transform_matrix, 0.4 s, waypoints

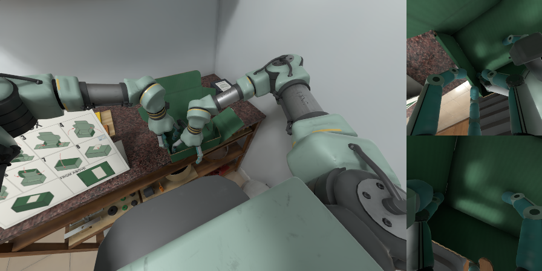R 432 -107 844, 4 25 -97, -16 -95 -25, 121, tips 0 -71 149, 60 28 145, -59 34 147. L 475 -37 919, 0 -4 -100, 0 -100 4, 35, tips 0 25 146, 22 -12 147, -22 -12 146. Base. Head -24 51. Camera 92 -33 1391, 57 -25 -78, -41 -91 0
right matrix: 0.985 -0.164 0.044 0.432 -0.170 -0.954 0.247 -0.107 0.002 -0.251 -0.968 0.844; gripper: 0.121; thumb: 0.000 -0.071 0.149; index: 0.060 0.028 0.145; middle: -0.059 0.034 0.147
left matrix: 1.000 0.001 0.005 0.475 0.001 -0.999 -0.035 -0.037 0.005 0.035 -0.999 0.919; gripper: 0.035; thumb: 0.000 0.025 0.146; index: 0.022 -0.012 0.147; middle: -0.022 -0.012 0.146
base: 0.000 0.000 0.000
head: -0.422 0.898

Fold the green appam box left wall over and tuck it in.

right matrix: 0.986 -0.168 0.024 0.431 -0.168 -0.951 0.258 -0.105 -0.020 -0.258 -0.966 0.840; gripper: 0.128; thumb: 0.000 -0.080 0.146; index: 0.059 0.031 0.146
left matrix: 1.000 0.001 0.004 0.476 0.001 -0.999 -0.037 -0.036 0.004 0.037 -0.999 0.908; index: 0.021 -0.016 0.148; middle: -0.020 -0.014 0.147
